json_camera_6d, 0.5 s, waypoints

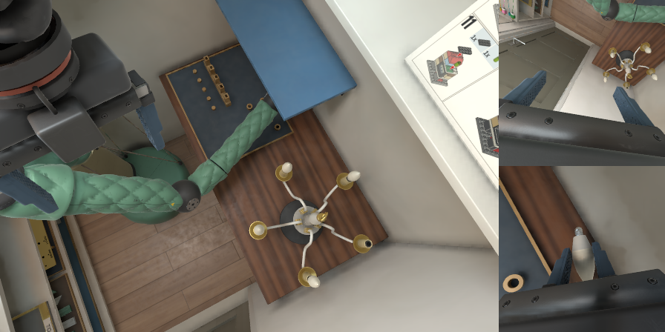R 163 -358 1250, 31 -50 81, 87 -18 -45, 34. L -152 0 287, -5 51 86, 76 -53 36, 110. Base. Camera 1215, 2 -24 -97
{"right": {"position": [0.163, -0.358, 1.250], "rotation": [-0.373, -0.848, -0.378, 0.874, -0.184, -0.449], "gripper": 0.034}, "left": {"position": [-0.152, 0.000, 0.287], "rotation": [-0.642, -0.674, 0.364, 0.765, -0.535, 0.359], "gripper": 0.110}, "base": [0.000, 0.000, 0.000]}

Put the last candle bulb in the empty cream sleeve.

{"right": {"position": [0.068, -0.252, 1.119], "rotation": [-0.338, -0.889, -0.309, 0.845, -0.141, -0.516], "gripper": 0.030}, "left": {"position": [-0.152, 0.002, 0.287], "rotation": [-0.642, -0.675, 0.364, 0.765, -0.535, 0.359], "gripper": 0.110}, "base": [0.000, 0.000, 0.000]}
